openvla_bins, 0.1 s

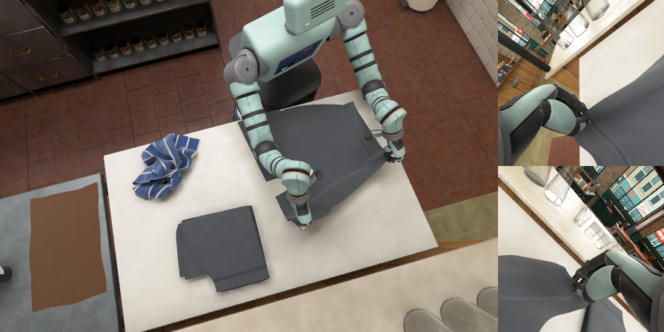R 173 170 924, 5 33 94, 21 92 -33, 0, tips 12 36 102, 19 47 105, 3 49 105. L 508 -34 1039, 4 28 96, -66 -71 23, 0, tips 13 -35 103, 19 -48 105, 4 -48 105. Base. Camera 1943, -4 -28 -96

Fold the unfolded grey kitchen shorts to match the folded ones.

128 128 128 128 128 128 0 128 128 128 128 128 128 128 128 128 128 128 128 128 128 128 0 128 128 128 128 128 128 128 128 128 128 128 128
